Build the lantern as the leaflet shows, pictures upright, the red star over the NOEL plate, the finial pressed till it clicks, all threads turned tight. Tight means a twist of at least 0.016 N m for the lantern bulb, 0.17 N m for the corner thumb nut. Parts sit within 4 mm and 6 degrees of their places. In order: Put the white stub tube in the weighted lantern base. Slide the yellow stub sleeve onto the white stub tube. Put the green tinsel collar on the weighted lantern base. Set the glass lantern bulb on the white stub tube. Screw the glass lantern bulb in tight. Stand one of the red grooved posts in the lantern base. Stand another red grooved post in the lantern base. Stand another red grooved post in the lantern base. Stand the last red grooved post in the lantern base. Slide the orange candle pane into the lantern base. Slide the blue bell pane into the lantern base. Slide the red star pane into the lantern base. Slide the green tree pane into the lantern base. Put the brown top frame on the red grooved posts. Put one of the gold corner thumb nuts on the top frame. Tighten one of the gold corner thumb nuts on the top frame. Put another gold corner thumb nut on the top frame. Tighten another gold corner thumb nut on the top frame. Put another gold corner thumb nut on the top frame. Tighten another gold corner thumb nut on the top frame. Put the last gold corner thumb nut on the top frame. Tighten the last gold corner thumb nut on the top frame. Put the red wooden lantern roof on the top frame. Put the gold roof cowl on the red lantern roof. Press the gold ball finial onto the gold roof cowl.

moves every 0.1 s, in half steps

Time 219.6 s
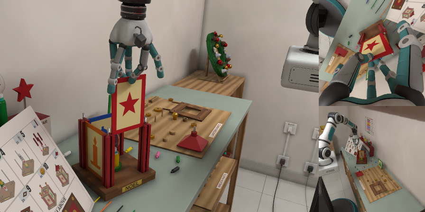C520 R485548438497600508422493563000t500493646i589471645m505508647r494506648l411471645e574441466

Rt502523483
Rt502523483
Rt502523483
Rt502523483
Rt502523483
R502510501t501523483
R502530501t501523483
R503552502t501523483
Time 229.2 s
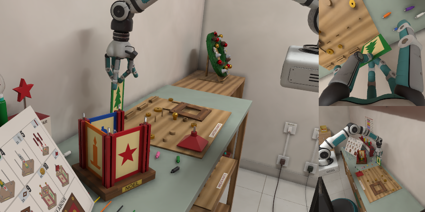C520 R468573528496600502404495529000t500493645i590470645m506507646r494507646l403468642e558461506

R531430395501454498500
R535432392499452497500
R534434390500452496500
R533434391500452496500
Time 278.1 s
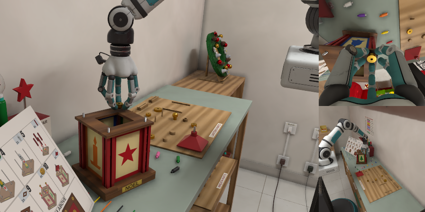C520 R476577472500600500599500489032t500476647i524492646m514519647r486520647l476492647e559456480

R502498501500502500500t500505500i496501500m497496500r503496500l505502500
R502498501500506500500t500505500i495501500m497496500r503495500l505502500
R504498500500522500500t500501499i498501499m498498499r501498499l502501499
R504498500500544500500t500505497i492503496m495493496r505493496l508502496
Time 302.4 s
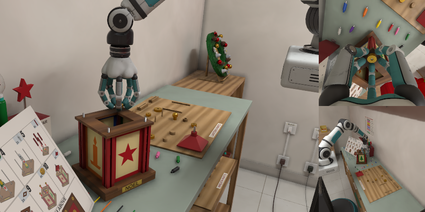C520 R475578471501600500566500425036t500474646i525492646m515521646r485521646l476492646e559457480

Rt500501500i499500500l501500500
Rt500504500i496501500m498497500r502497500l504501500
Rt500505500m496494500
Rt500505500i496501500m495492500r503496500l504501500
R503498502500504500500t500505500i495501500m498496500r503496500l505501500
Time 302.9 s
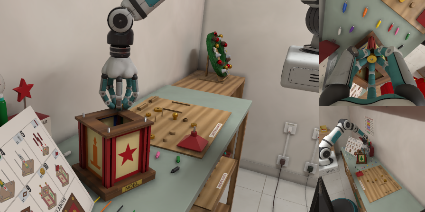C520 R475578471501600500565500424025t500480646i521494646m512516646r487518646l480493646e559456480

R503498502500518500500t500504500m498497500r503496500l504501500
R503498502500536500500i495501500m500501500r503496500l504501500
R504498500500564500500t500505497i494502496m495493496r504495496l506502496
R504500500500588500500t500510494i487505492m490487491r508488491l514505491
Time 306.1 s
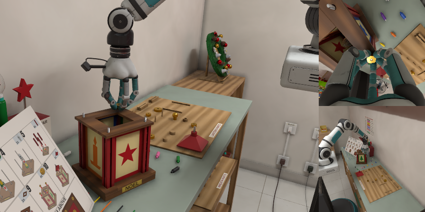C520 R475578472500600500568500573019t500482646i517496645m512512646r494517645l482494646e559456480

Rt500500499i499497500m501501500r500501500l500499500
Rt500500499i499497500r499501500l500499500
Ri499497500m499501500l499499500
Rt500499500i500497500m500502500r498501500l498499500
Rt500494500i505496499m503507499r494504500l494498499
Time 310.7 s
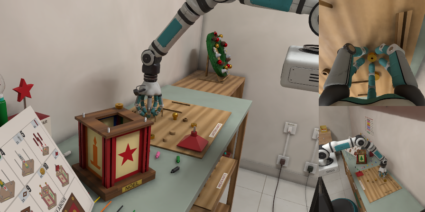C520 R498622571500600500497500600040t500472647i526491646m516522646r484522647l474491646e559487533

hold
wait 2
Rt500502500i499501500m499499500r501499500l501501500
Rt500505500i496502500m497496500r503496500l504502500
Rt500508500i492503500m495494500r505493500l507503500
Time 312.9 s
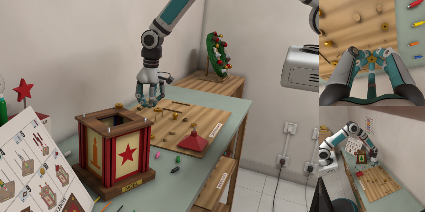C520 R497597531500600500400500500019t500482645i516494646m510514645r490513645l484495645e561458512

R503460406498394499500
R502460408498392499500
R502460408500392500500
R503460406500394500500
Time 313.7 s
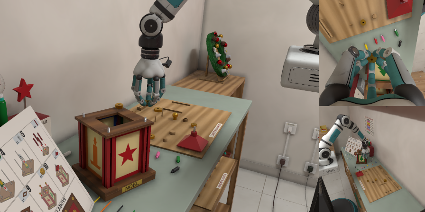C520 R497582493500600500491500400019t500482645i516494646m510514645r490513645l484495645e567445490

R503458406498392499500
R502460408498392499500
R502460408500394500500t500513493i481508488r512485489l520504488
R503458406499394502500
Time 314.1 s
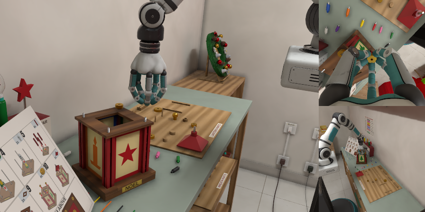C520 R497573470500600501572500431019t500482645i517494646m510514645r490514645l484495645e571441481

R505454407497394501500
R503454410498398499500
R502460419500406500500
R502486443500432500500
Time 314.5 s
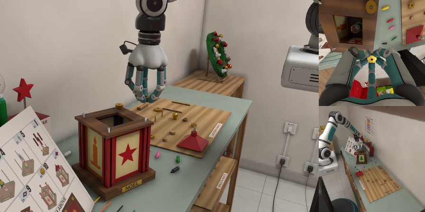C520 R496564451500600500600500496019t500482645i517495646m510514645r490513645l484494645e575439473

R504514467498460499500
R503518488
R503506499499496502500
R503498502499500502500
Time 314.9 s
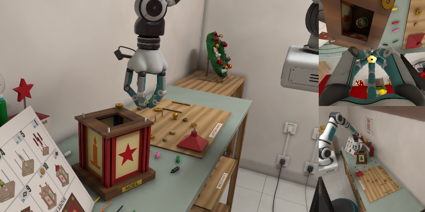C520 R496567449500600500600500507019t500482645i517495646m510514645r490513645l484494645e574441471

hold
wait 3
R503496502
hold
hold
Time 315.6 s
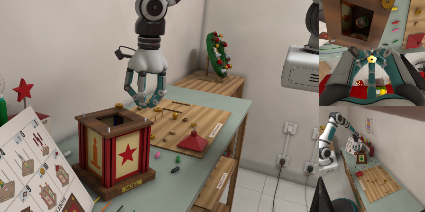C520 R497567449500600500600500507019t500482645i517495646m510514645r490513645l484494645e574441471

Ri480506487m488483487r512486489l519505488
hold
hold
hold
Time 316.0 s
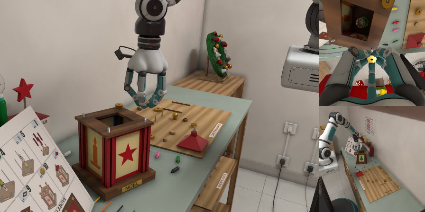C520 R497567449500600500600500507019t500482645i516494645m510514645r490514645l484495645e574441471

R503498502
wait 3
Ri481508488m487484488r511486490l520504488
hold
hold
R504516500
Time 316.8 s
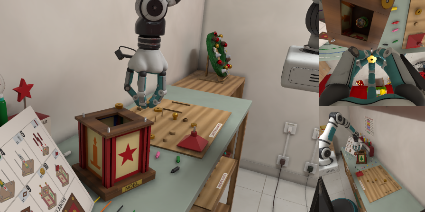C520 R497567449500600500600500507019t500482645i516494645m510514645r490514645l484494645e574441471

R504532500
R504534500
R503524502
R503512502
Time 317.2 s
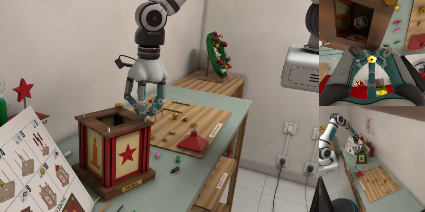C520 R497573449500600500600500507019t500482645i516494645m510514645r490514645l484494645e571444470

R503504502
R504504500
R503508499
R502506501
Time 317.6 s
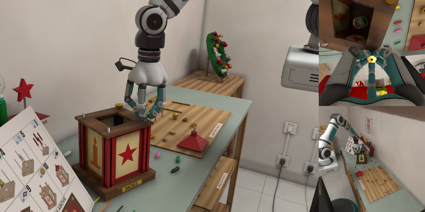C520 R497576449500600500600500507019t500482645i516494645m510514645r490514645l484494645e570444470

hold
hold
hold
Rm489483488l520505488
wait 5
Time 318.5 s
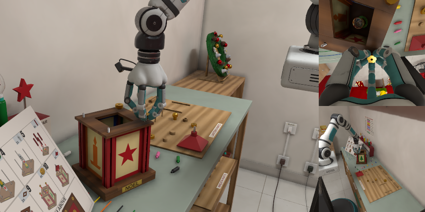C520 R497576449500600500600500507019t500482645i516494645m511514645r490514645l484494645e570445470

R504504500499500502500
R504508500497508501500
R502506501497542501500
R503500499499580502500
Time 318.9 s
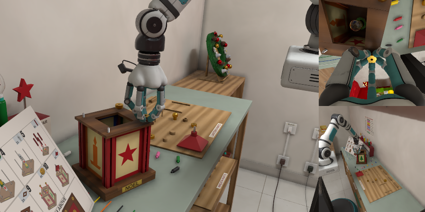C520 R497577449499600498599501486019t500482645i516494645m511514645r490514645l484495645e569445470

R503500499500600500500
R503500499500604500500
R503500499500604500500
R503500499500604500500
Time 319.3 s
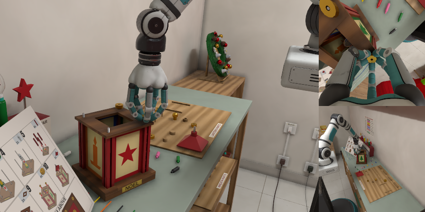C520 R497577449498600500562501422019t500482645i516494645m511514645r490514645l484495645e570445469

R502500501500604500500t499513493i480508487m487484488l520504487
R502500501500604500500
R502500501499604502500
R502500501499604502500
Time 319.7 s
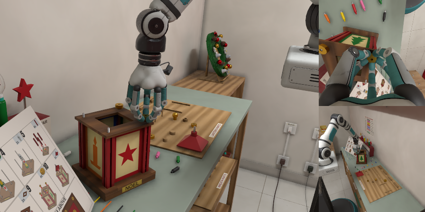C520 R497577449498600501491501400019t500482645i516494645m510514645r490514645l484495645e570445469

R500500500500604500500
R500500500500602500500
R502500501500602500500
R501500503499606502500
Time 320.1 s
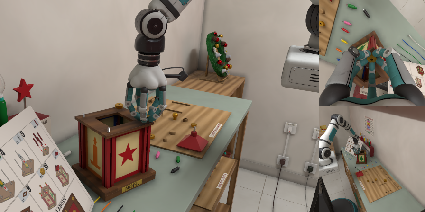C520 R496577449499600502425501434019t500482646i516494645m510514645r490514645l484495645e569446469

R501500503499608502500
R501500503499608502500t499513493i481509487r510486491
R501500503498608499500
R501500503498608499500
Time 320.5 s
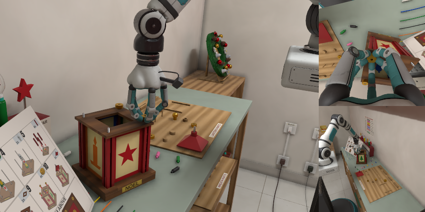C520 R496577449501600501400501508019t500482646i516494645m510514645r490513645l483494645e569446469

R502500504500608500500
R502500504502608501500
R503500502500608500500
R503500502500608500500
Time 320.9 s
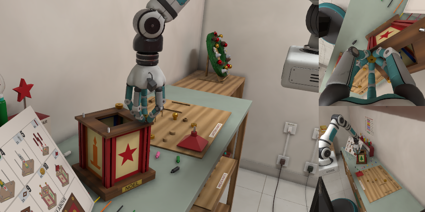C520 R496577449502600501436501577019t500482646i516494645m510514645r490513646l483494645e569446469

R503500502500610500500
R503500502500610500500
R505500503499608502500
R505500503499608502500
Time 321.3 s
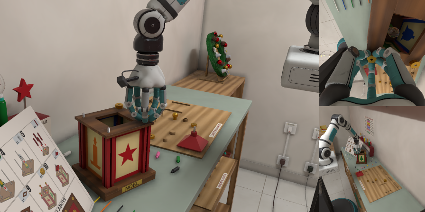C520 R497578449501600499502501600019t500482646i516494645m510514645r489513646l483494645e569446470

R503500502500608500500
R504500500500608500500
R504500500500608500500
R504500500500600500500
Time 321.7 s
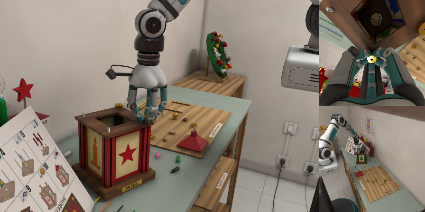C520 R497578449500600498573501569019t500482646i516494645m510514645r489513646l483494645e569445470

R504500500500564500500
R504500500500524500500
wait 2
Rt499510495i486506492m491488492r509490493l516503491
Rt500503499i495502498m497496498r503496498l506501498
R504498500t500499500i501500500m500501500r499500500l499500500
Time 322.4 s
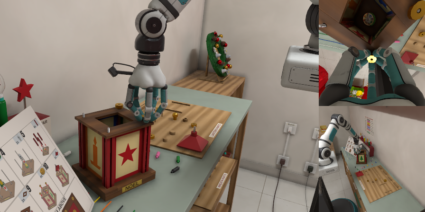C520 R497577449500600498589501545020t500481646i517494646m510515646r489514646l483494646e569445470

R503498502500496500500r499500500
R503496502500490500500t500499499i500500499m500500499r499501499
R504494500500482500500i500500499m500500499l499500499
R503494499499448502500t500498500i502499500m502502500r499503500l498499500
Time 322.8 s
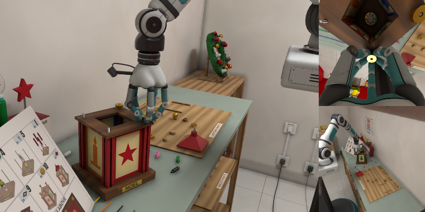C520 R497577449500600499586500551023t500479646i519493646m511516645r488515645l481494645e569445470

R502496501499414502500t500496500i504499500m503504500r498504501l496499500
R502496501501398503500r498503500l497499500
R502498501501396503500t500498500r498503500
R503496499499394502500i502499501m501502501l498499501
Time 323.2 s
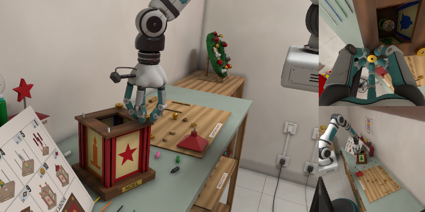C520 R497577449500600499524501597032t500476646i522493646m514519645r486518646l478493645e570445470

R503498502500394500500t500499501i502500501m501501501r499503501l498499501
R502498501501396503500m501501501r499502501l498499501
R502498501501396503500m501501501l498500501
R502496501499394502500t500499500
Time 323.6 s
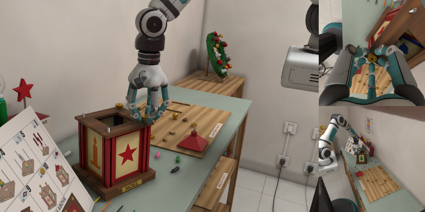C520 R497577449500600499449501586035t500475647i524493646m515520646r485520646l476492646e570445470

R503496502500394500500i501499500
R503498502502396501500
R503498499501396503500
R503498499499394502500
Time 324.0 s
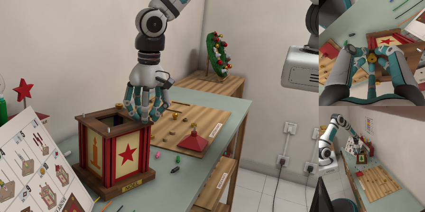C520 R497577449500600499406500535036t500474647i524492647m515521647r485520646l476492647e570445470

R502496501500394500500
R502496504500396500500
R502498501499396502500
R502498501501396503500
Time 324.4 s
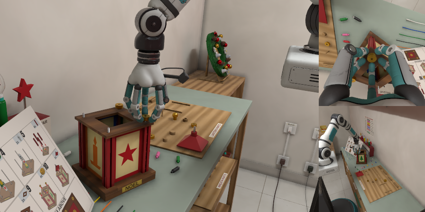C520 R497577449500600499413499450036t500474647i525492647m515521647r485520646l476492647e570445470

R503498499502394501500
R504496500502394501500
R503496502500396500500
R502496501500396500500
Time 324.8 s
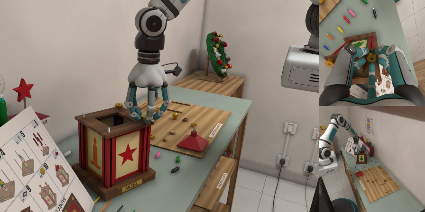C520 R497576449500600500464500407036t500474647i525492647m515521647r485520646l476492647e570445470

R502498501499394502500
R503498499499394502500
R503498502502396501500
R502500501502396501500
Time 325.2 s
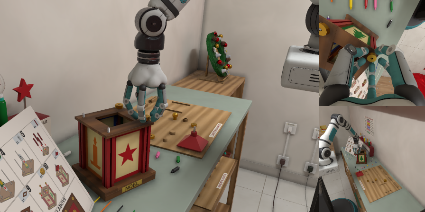C520 R497577449500600500548500412036t500474647i525492647m515521647r485520646l476492647e570445470

R502502501500394500500
R503502502500394500500
R503500502499396502500
R504498500499396502500
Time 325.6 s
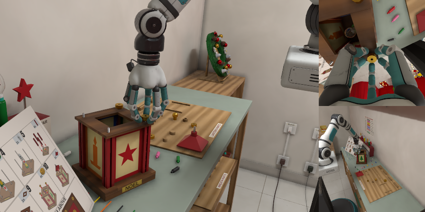C520 R497577449500600500593500463036t500474647i525492647m515521647r485520646l476492647e569445469

R503498499500404500500
R502498501500442500500
R502498501500480500500
hold
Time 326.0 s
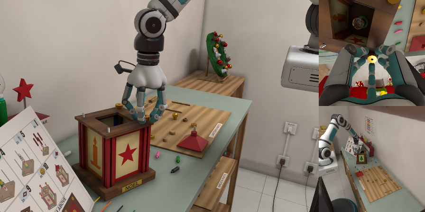C520 R497577449500600500600500507036t500474647i525492647m515521647r485520646l476492647e569445469

hold
Rt500502500i498501500m499498500r501499500l502501500
Rt500505500i496502500m497496500r503496500l505501500
R503498502500502500500i495502500m497495500
R503498502500506500500t500505500i495502500m497495500r503496500l505502500
R503498502500522500500t500505500i495502500m497495500r503496500l505502500
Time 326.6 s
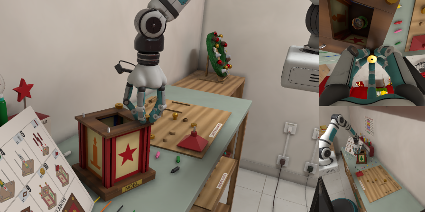C520 R497577449500600500600500505026t500479647i520493647m512517647r488517647l480493647e569445469

R502498501499542502500t500501499i499500499m499499499r501499499l501501499
R502498501499570502500t500504498i493502497m495494496r504494497l507502496
R503498499500594500500t500509495i487504492m490488491r508489492l514503492
R503498499500606500500t500514492i481507488m487483487r512483488l520505488
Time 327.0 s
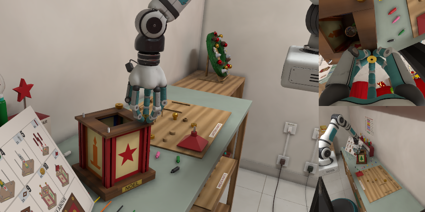C520 R497578449500600500591500458020t500482646i517494646m511514646r490515646l482495646e569445469

R502498501500608500500t500514492i480507488m486482487r512483488l521506487
R502496501500608500500
R502496501500608500500i481508488m487483487
R502496501500606500500l520504488
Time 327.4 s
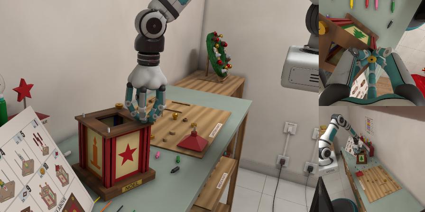C520 R497578449500600500533500406019t500482645i516493645m511513646r491514645l483496645e569446469

R503496502500606500500r510484489
R503496502500608500500
R503496502500608500500
R503496502500608500500
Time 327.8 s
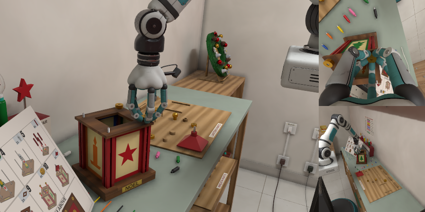C520 R497578449500600500456500410019t500482645i516493645m511513646r491514645l483496645e569445469

R503496502500608500500
R504496500500608500500
R504496500500608500500i482509488l521503488
R504496500500608500500
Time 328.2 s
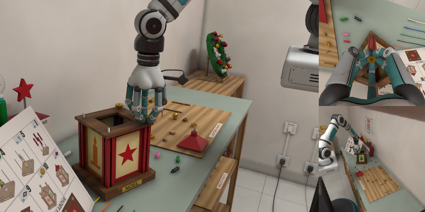C520 R497578449500600500405500469019t500482645i516494645m511513646r490514645l483496646e569446469

R503496502499608502500
R503496502499608502500
R504496500500608500500
R503496499498608499500
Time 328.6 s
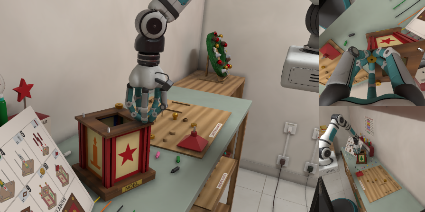C520 R497578449500600500407500537019t500482645i516494645m511514646r490514645l483495646e569445469

R503496499500606500500
R504496500500606500500
R503496499500608500500
R503496499499608502500
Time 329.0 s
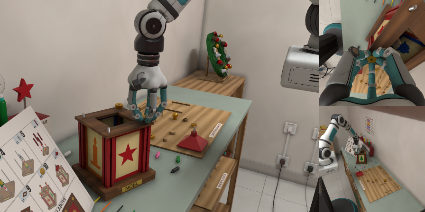C520 R497578449501600500471500596019t500482645i516494645m511514646r490514645l483495646e569446469

R503496499499608502500
R503496499500608500500
R503496499500608500500
R503496499500608500500
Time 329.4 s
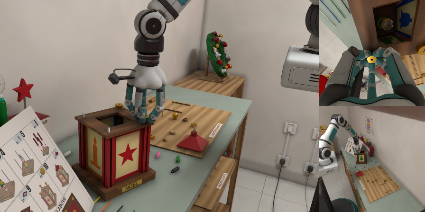C520 R497578449500600500548500588019t500482645i516494645m511514646r490514645l483495646e569446469

R503494499499608502500
R502496501499588502500
R502496501500546500500
hold
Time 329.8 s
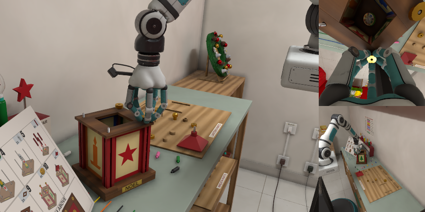C520 R497578449500600500589500546019t500482645i516494645m511514646r490514645l483495646e569446469

Rt500509495i487506492m491488492r508489493l515503492
Rl515502492
Rt500505498i493503496m495493496r504494496l508501496
Rt500501500i499500500m499499500r501499500l501500500
R503494499t500499500i501500500m500500499r500500499l500500499
Rl500500499
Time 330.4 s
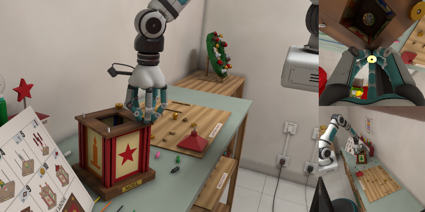C520 R497577449500600500589500545022t500481646i518494646m512515647r489515646l482495646e569446469

R502494501499496502500t500499499i500500499m500500499r500500499l500500499
R502492501499490502500i500500499m500500499l499499499
R503492502500470500500t500496500i504499499m502503499r497503500l496498500
R503494502500434500500t500495500i505498500m503505499r496505500l494497500
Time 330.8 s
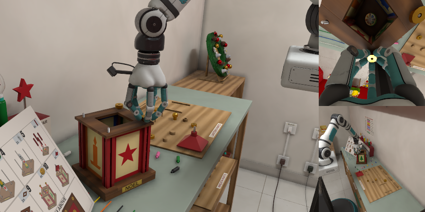C520 R497577449500600500584500555025t500479645i519494645m513516646r488516646l481494645e570445470

R502496501500406500500t500495501i505498501m503505500l495498501
R503498502500396500500m502503501r498503501
R504498500500396500500
R504498500500396500500
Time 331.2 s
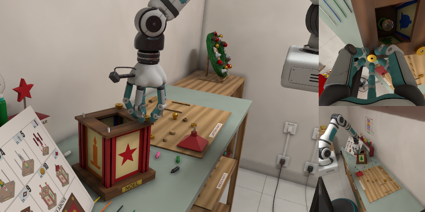C520 R497577449500600500526500596035t500475646i524492646m516521646r485521646l476492646e570445470

R502498501500394500500
R502498501499394502500
R503498502499396502500
R503496502500396500500
